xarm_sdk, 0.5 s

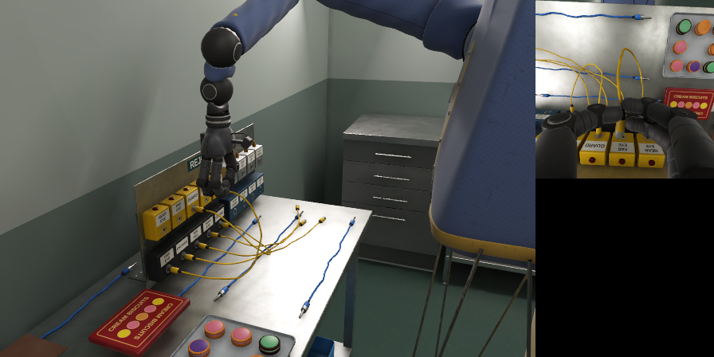R 679 12 262, 2 -1 -100, 2 100 -1, 0, tips 0 -15 158, 15 5 159, -15 11 160. Base. Camera 149 938 689, 37 -86 -35, -92 -39 -2
arm.set_servo_cartesian([678.6, 11.9, 262.1, -179.3, 1.3, 178.9])
arm.set_gripper_position(1)
arm.move_thumb(0.0, -14.5, 157.9)
arm.move_index(15.2, 5.0, 159.4)
arm.move_middle(-15.2, 11.5, 160.0)
base.move(0.0, 0.0, 0.0)

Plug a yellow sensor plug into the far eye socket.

arm.set_servo_cartesian([734.8, 14.3, 172.8, -179.7, 2.0, 184.2])
arm.set_gripper_position(0)
arm.move_thumb(0.0, -8.7, 154.7)
arm.move_index(15.2, 0.4, 156.6)
arm.move_middle(-15.2, 5.5, 156.9)
